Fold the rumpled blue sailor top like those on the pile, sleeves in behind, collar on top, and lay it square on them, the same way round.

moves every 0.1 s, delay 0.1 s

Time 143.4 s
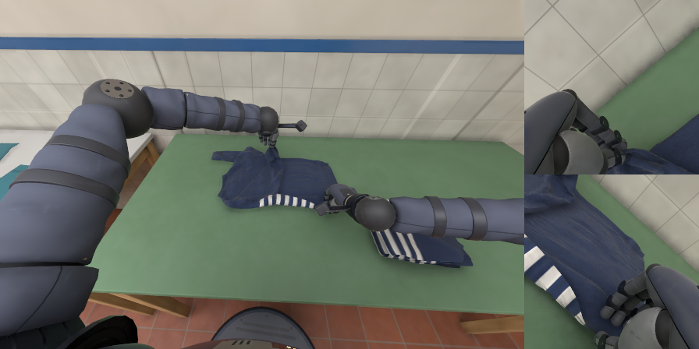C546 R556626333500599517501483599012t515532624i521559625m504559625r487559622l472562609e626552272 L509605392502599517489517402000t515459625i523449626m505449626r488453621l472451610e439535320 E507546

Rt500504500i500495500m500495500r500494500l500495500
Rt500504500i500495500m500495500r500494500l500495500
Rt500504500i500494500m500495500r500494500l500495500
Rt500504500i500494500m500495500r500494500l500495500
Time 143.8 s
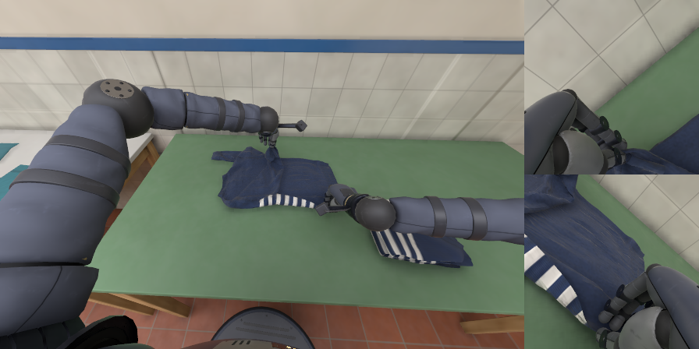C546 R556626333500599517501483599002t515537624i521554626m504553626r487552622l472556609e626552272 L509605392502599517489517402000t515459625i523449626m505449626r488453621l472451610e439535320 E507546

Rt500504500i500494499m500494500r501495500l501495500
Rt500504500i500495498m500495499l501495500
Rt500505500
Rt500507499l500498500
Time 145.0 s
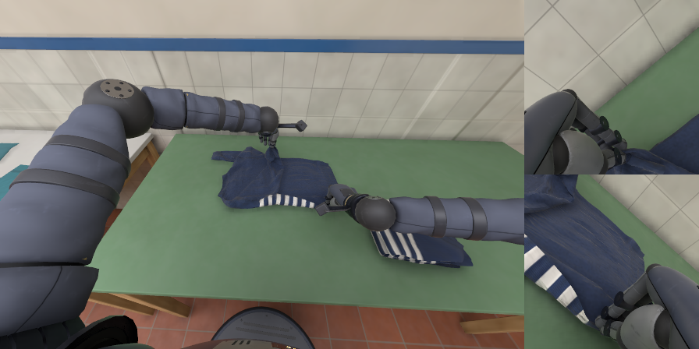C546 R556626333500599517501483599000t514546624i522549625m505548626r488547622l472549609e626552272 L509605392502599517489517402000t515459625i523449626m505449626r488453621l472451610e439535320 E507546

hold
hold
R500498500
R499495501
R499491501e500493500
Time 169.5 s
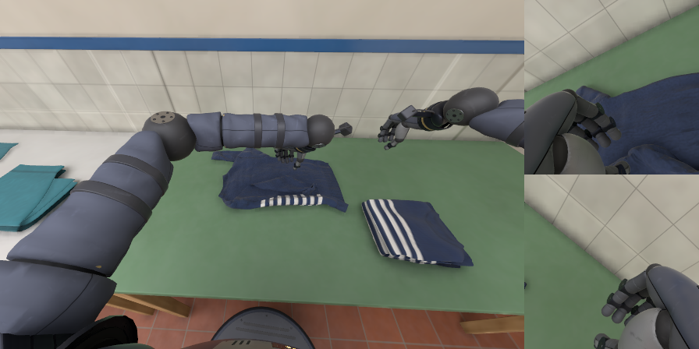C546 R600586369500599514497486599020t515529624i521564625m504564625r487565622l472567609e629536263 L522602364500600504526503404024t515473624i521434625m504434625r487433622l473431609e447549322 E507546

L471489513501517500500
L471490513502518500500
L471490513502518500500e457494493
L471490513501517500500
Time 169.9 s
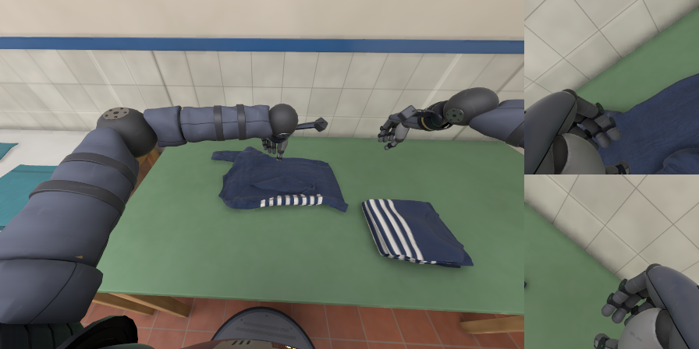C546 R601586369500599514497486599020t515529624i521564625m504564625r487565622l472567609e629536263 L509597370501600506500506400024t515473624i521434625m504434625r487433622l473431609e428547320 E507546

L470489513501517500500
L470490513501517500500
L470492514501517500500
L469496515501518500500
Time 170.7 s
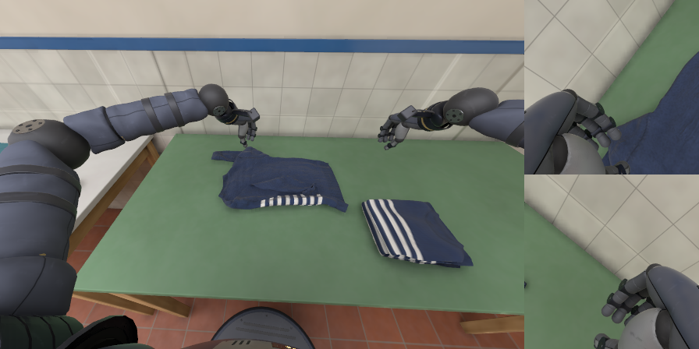C546 R601586369500599514497486599020t515529624i521564625m504564625r487565622l472567609e629536263 L484593381503600507452507413024t515473624i521434625m504434625r487433622l473431609e404549311 E507546

L465509519499517501500
L464509518499518501500
L464509518499518502500
L464509519499518502500
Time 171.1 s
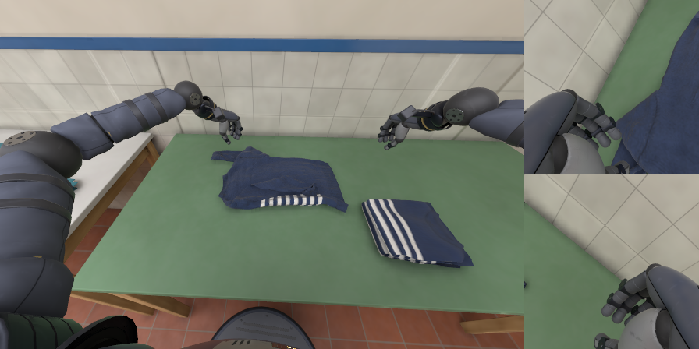C546 R601586369500599514497486599020t515529624i521564625m504564625r487565622l472567609e629536263 L466597390504600503429505430024t515473624i521434625m504434625r487433622l473431609e400555309 E507546

L465509519500518502500
L466509518500518501500
L467508518499517501500
L474506514500514502500
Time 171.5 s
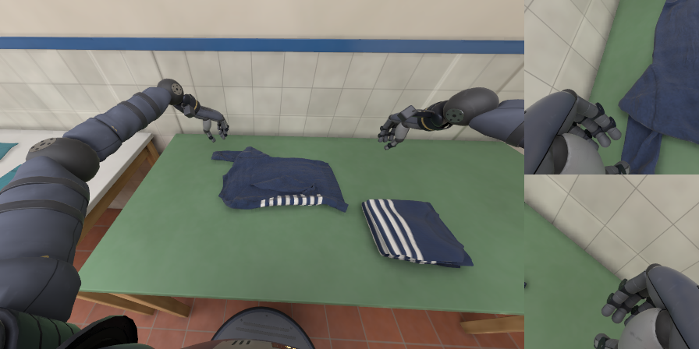C546 R601586369500599514497486599020t515529624i521564625m504564625r487565622l472567609e629536263 L451601398503600501413503451024t515473624i521434625m504434625r487433622l473431609e409558314 E507546

L481505511500510502500
L484503509500507501500
L489502505500505501500
L494502501500503501500e532492508
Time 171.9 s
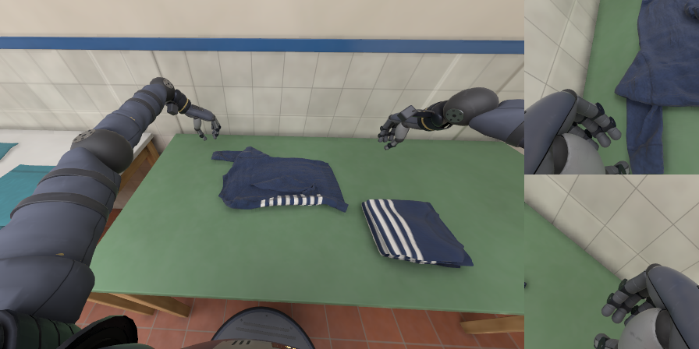C546 R601586369500599514497486599020t515529624i521564625m504564625r487565622l472567609e629536263 L443603403502600500406502465024t515473624i521434625m504434625r487433622l473431609e426556320 E507546

Le519495504
hold
hold
hold
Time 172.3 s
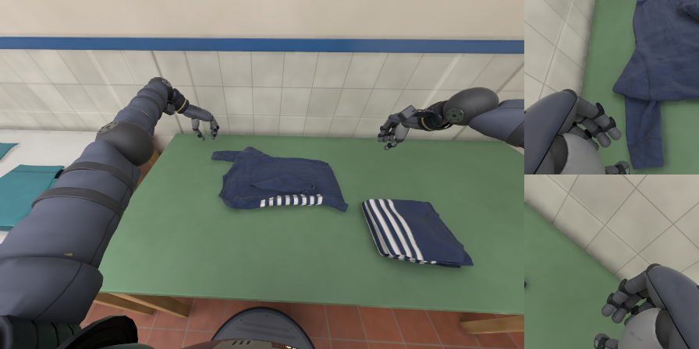C546 R601586369500599514497486599020t515529624i521564625m504564625r487565622l472567609e629536263 L442603403501600500406501466024t515473624i521434625m504434625r487433622l473431609e430554321 E507546

R494502497500498500500t500496500i500504500m500505500r500504500l500504500
R488506494499496500500
R480509490498493500500
R475511487498490500500
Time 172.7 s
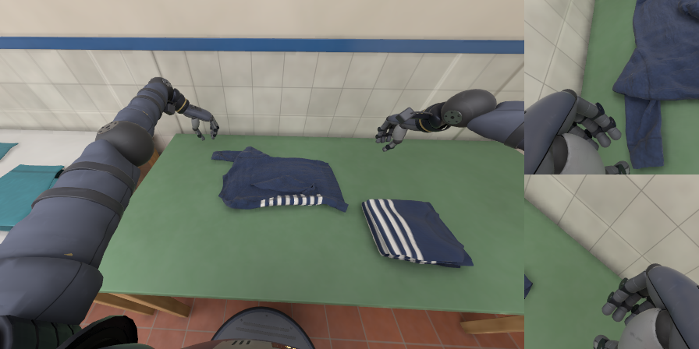C546 R597587367500599513493487599027t515526624i521567625m504568625r487568622l472570609e629537263 L442603403501600500406501466024t515473624i521434625m504434625r487433622l473431609e430554321 E507546

R473513486498489499500
R473513486497490499500
R472513486497490500500
R472513487497489500500
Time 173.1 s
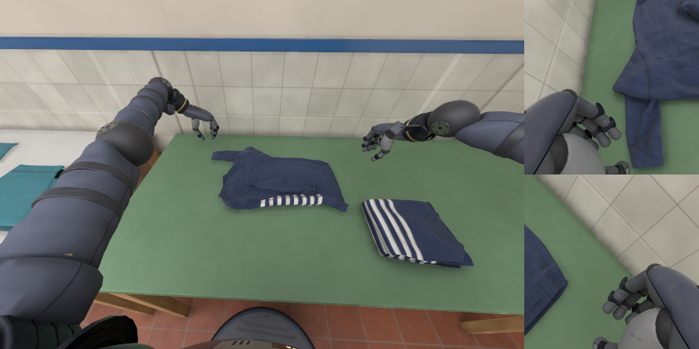C546 R585593361499600509478491597028t515525624i521568625m504569625r487569622l472571609e629538263 L442603403501600500406501466024t515473624i521434625m504434625r487433622l473431609e430554321 E507546

R473512487497489499500
R473512486498490499500e496498506
R472513486498490500500
R472513486497489500500
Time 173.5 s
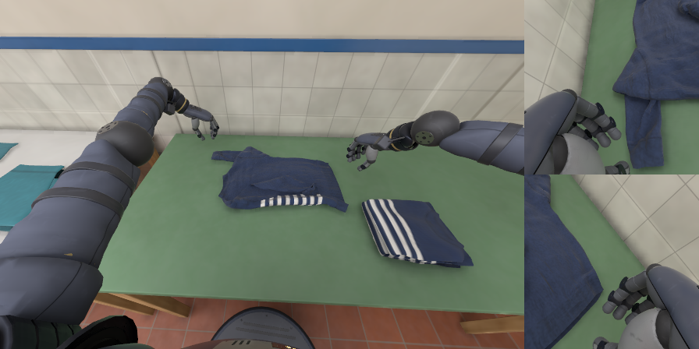C546 R573598355499600505462495593028t515525624i521568625m504569625r487569622l472571609e628538265 L442603403501600500406501466024t515473624i521434625m504434625r487433622l473431609e430554321 E507546

R473513486497489500500
R474512487498490499500
R478510489498492499500
R484507492498494500500
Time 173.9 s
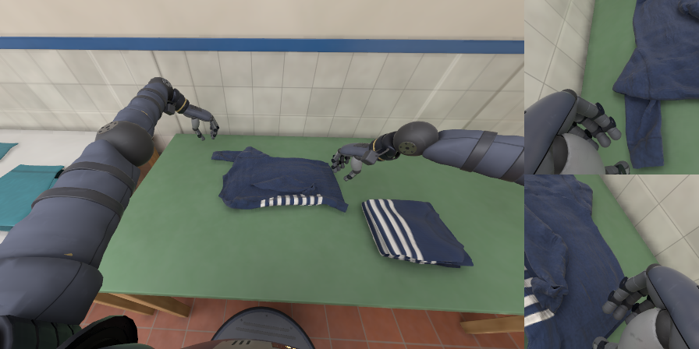C546 R562604349500600501448499586028t515525624i521568625m504569625r487569622l472571609e626539269 L442603403501600500406501466024t515473624i521434625m504434625r487433622l473431609e430554321 E507546

R492503496
hold
hold
R500501500500504500500t500502500i500498500m500498500r500498500l500498500
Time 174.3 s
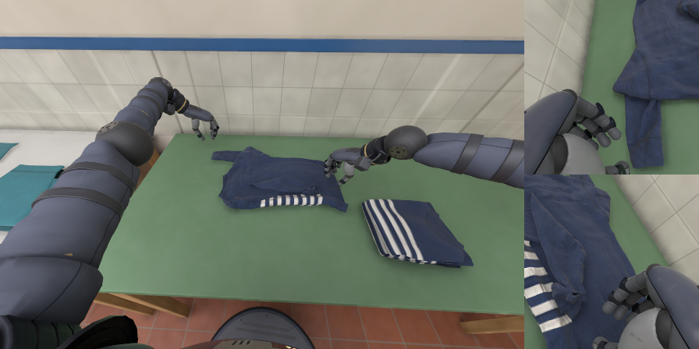C546 R559605347500600500445500584028t515525624i521568625m504569625r487569622l472571609e626540270 L442603403501600500406501466024t515473624i521434625m504434625r487433622l473431609e430554321 E507546

R499501501499508500500t500505499i500497499m500499500
R498502501498512500500t500501500i500499500m500498500
R497503501498516500500t500506499i500497499e495493506
R497503501499518500500t500499501i500501500
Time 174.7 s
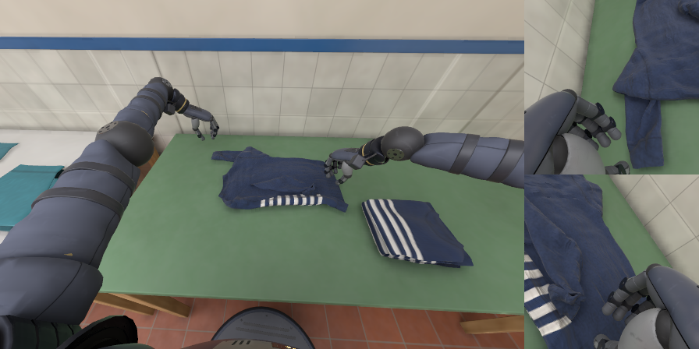C546 R558606347499600498458502591023t515528623i521566625m504567625r487567622l472569609e624538272 L442603403501600500406501466024t515473624i521434625m504434625r487433622l473431609e430554321 E507546

R497503501499518500500t500505500i500498500m500499500
R497503501498518500500t500496501i500503501m500501501
R497503501498518500500t500504499i500498500m500499500
R497503501498518500500t500497500i500501500m499500500
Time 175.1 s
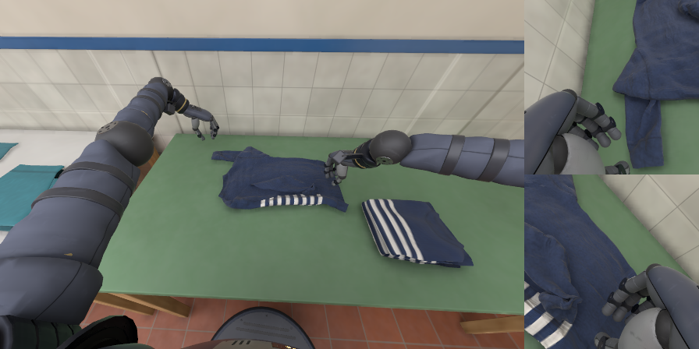C546 R557607348499600496484504599022t515530624i521566625m504567625r487567622l472569609e621537276 L442603403501600500406501466024t515473624i521434625m504434625r487433622l473431609e430554321 E507546

R496504501498518501500t500498501
R496503501498518500500
R497503500498518500500e487494513
R497503501498518500500m501500500
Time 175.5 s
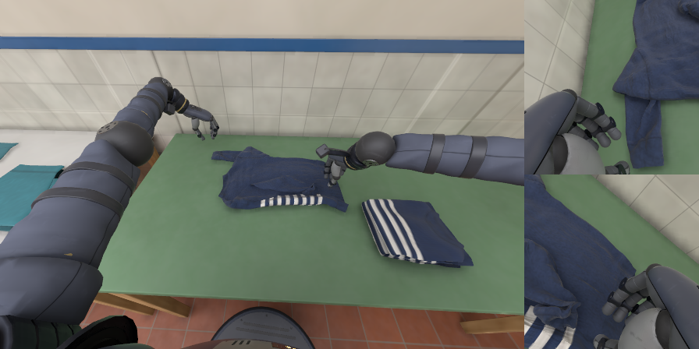C546 R555609348497600494511507599024t515528625i521566625m503566625r487567622l472569609e616536281 L442603403501600500406501466024t515473624i521434625m504434625r487433622l473431609e430554321 E507546

R497503501498518500500
R497504501498518500500
R497504501498518500500
R497503500498518500500
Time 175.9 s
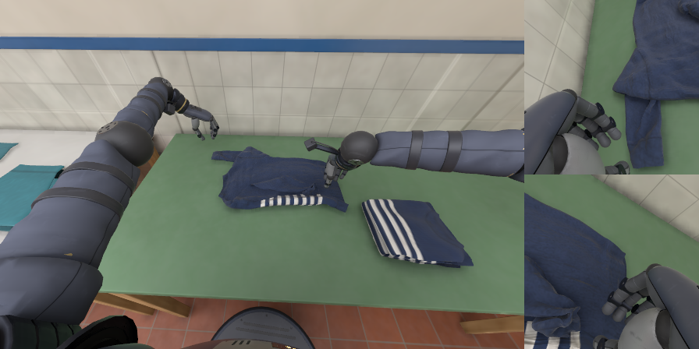C546 R554611349494600492538510592024t515527625i521566625m504566625r487567622l472569609e611536287 L442603403501600500406501466024t515473624i521434625m504434625r487433622l473431609e430554321 E507546

R497503500498518500500
R497503501498518500500
R497503501498517500500
R497505501499515500500
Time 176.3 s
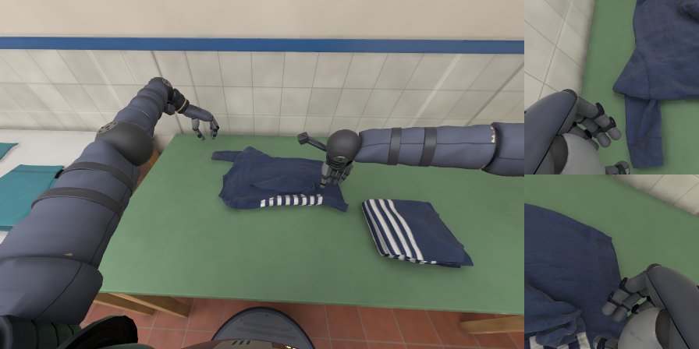C546 R552612349492599491561512578024t515527625i521566625m504566625r487567622l472569609e605536292 L442603403501600500406501466024t515473624i521434625m504434625r487433622l473431609e430554321 E507546

R497507500499513500500
R497508500499509500500
R498510501499505500500
R498512500
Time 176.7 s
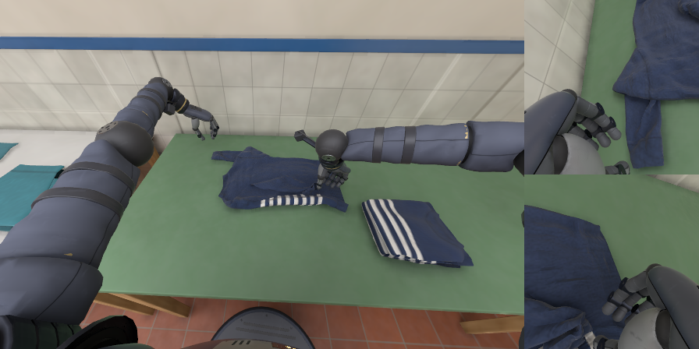C546 R551615349490599491574513566024t515527625i521566625m504566625r487567622l472569609e601538295 L442603403501600500406501466024t515473624i521434625m504434625r487433622l473431609e430554321 E507546

R498513500
R498513500
R497513500
R498510500
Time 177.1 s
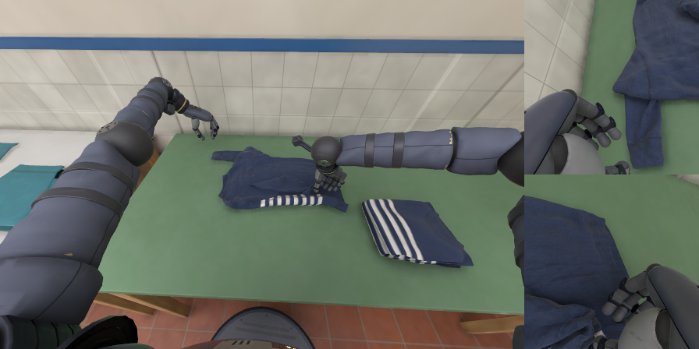C546 R550621349490599490574514566024t515527625i521566625m504566625r487567622l472569609e600541296 L442603403501600500406501466024t515473624i521434625m504434625r487433622l473431609e430554321 E507546

R499507500
hold
hold
R500500500
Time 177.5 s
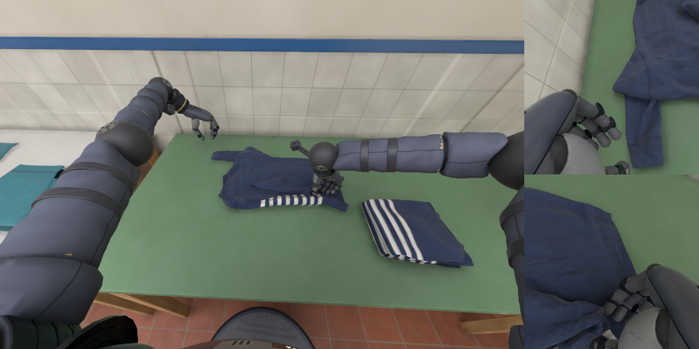C546 R550624349490599491574514566024t515527625i521566625m504566625r487567622l472569609e599542297 L442603403501600500406501466024t515473624i521434625m504434625r487433622l473431609e430554321 E507546

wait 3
Rt500505499i500498500m500497500r500497500l501496500
Rt500506499i500496500m500496500r500495500l501495500
Rm500496500r500495500l500495500
Rt500504500i500496500m500495500r500495500l500495500
Ri500496500m500496500r500495500l500495500
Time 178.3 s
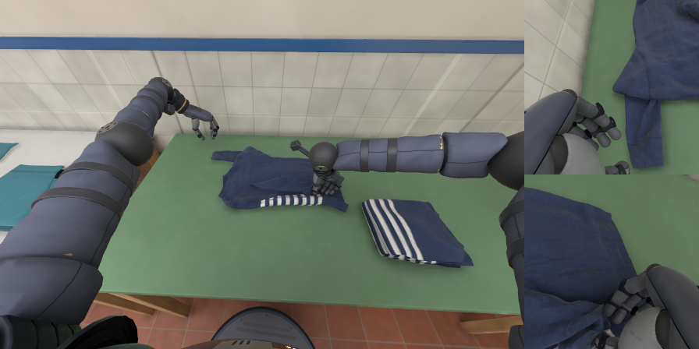C546 R550624349490599491574514566015t515533624i521563625m504563625r487562622l472564609e599542297 L442603403501600500406501466024t515473624i521434625m504434625r487433622l473431609e430554321 E507546

Rt500503500i500496500m500495500r500495500l500495500
Rt500503500i500496500m500495500r500495500l500495500
Rt500504500i500496500m500495500r500495500l500495500
Ri500496500m500495500r500495500l500495500
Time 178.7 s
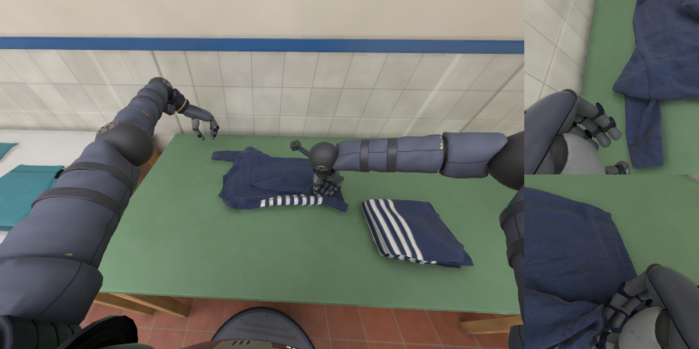C546 R550624349490599491574514566006t515536624i521558625m504557625r487556622l472557609e599542297 L442603403501600500406501466024t515473624i521434625m504434625r487433622l473431609e430554321 E507546

Rt500504500i500496500m500495500r500494500l500495500
Rt500504500i500495500m500495500r500494500l500495500
Rt500504500i500495500m500495500l500495500
Rt500505500i500494500m500495500r501497500
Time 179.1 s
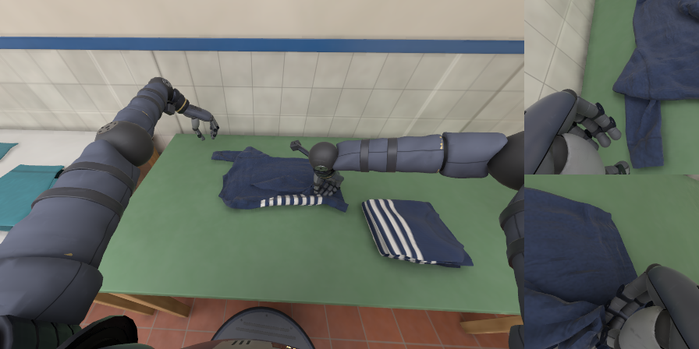C546 R550624349490599491574514566000t515539625i521554626m504551626r487549622l472551609e599542297 L442603403501600500406501466024t515473624i521434625m504434625r487433622l473431609e430554321 E507546

Rt500507499i500493498
Rt500508499
Rt501515495i499491497m500496498
Rt503528488i499486494m500494496
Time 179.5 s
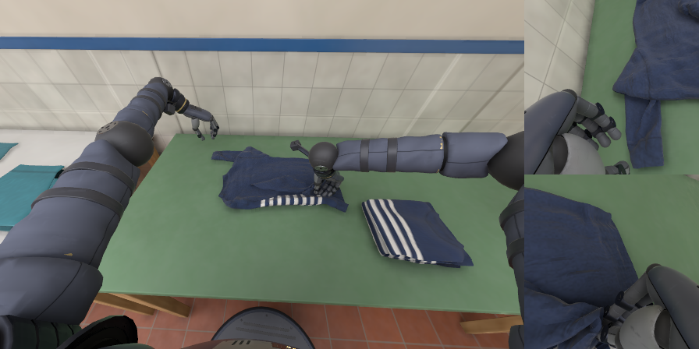C546 R550624349490599491574514566000t514538626i521550625m504547626r488547622l472549609e599542297 L442603403501600500406501466024t515473624i521434625m504434625r487433622l473431609e430554321 E507546

Rt505538481i498481491m501491495
hold
hold
Rt505531484
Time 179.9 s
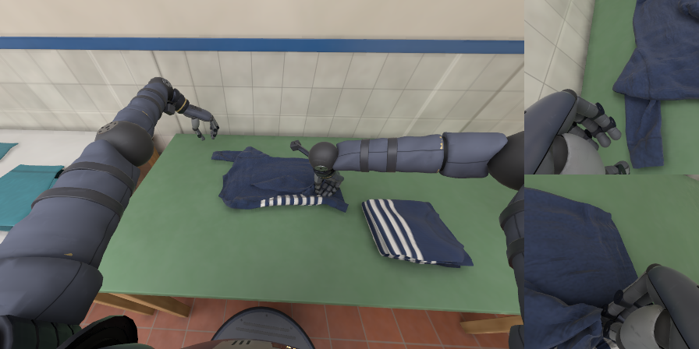C546 R550624349490599491574514566000t514545624i522551626m506547626r488547622l472549609e599542297 L442603403501600500406501466024t515473624i521434625m504434625r487433622l473431609e430554321 E507546

Rm499490494
hold
hold
Ri497479490
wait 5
R502498501501499500500
R504496501501497500500
R507494502501495499500
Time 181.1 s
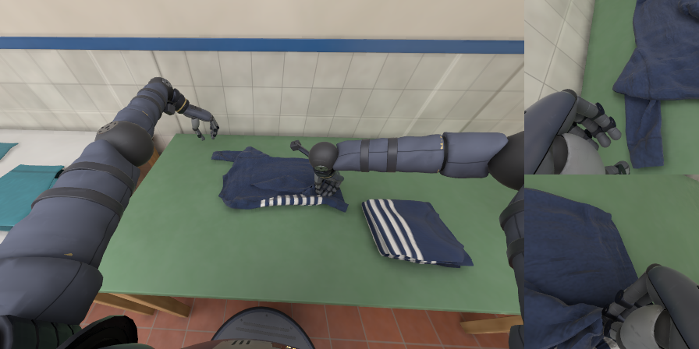C546 R550623349490599491573513567000t513545624i522552626m505547626r488547622l472549609e601542296 L442603403501600500406501466024t515473624i521434625m504434625r487433622l473431609e430554321 E507546

R509493503502494499500
R510494504502494499500
R511496505502494498500
R511500505502493498500
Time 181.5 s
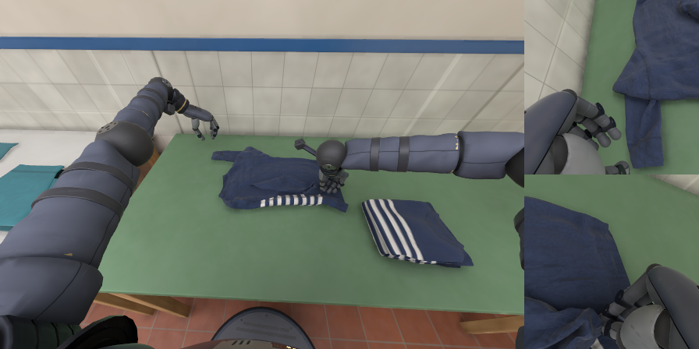C546 R554621351492599493567511573000t513545624i522552626m505547626r488547622l472549609e604540293 L442603403501600500406501466024t515473624i521434625m504434625r487433622l473431609e430554321 E507546

R511502505502493499500
R509502504501494499500
R507502503501496499500
hold
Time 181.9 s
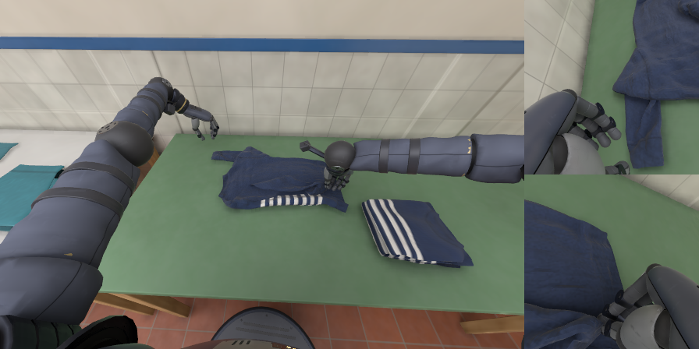C546 R559621353495600494560508580000t513546624i522552626m505547626r488547622l472549609e607541291 L442603403501600500406501466024t515473624i521434625m504434625r487433622l473431609e430554321 E507546

hold
hold
hold
R501502500500499500500
R502504501
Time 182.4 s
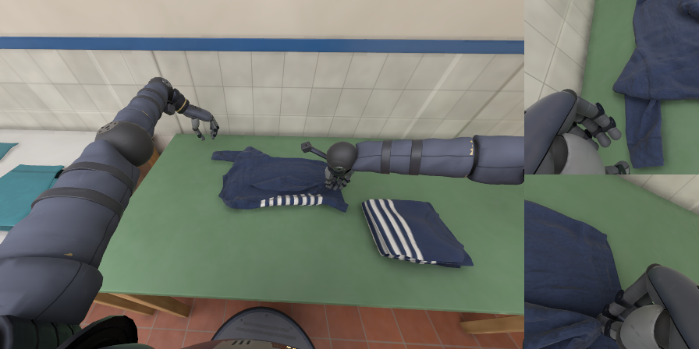C546 R559621354496600495559507580000t513546624i522552626m505547626r488547622l472549609e607541291 L442603403501600500406501466024t515473624i521434625m504434625r487433622l473431609e430554321 E507546

R503507503500498500500
R503509504500497500500
R503508503
R502505502500499500500
